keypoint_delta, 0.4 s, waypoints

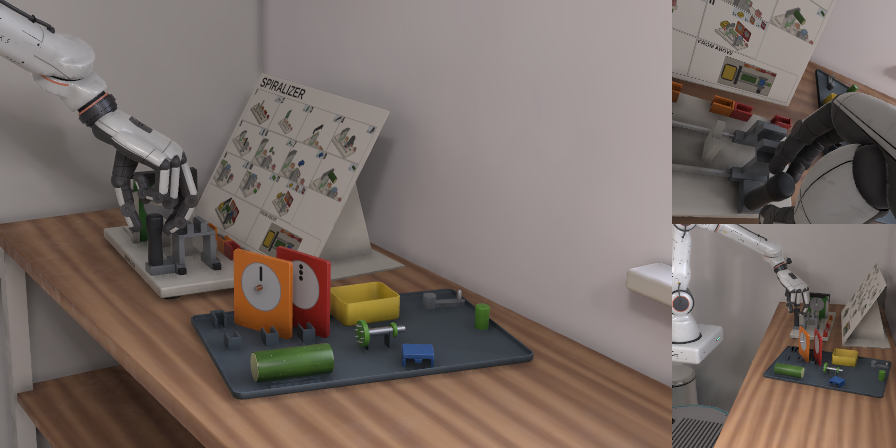R -294 517 1722, -1 100 -2, 100 1 2, 34, tips 21 39 177, 34 94 178, 9 94 177, -14 57 94, -30 55 85. Base. Camera 1450, 1 29 96, 100 -2 0

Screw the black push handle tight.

R499497498501501487506500518t500500500i500500500m500500500r500500499l500500499
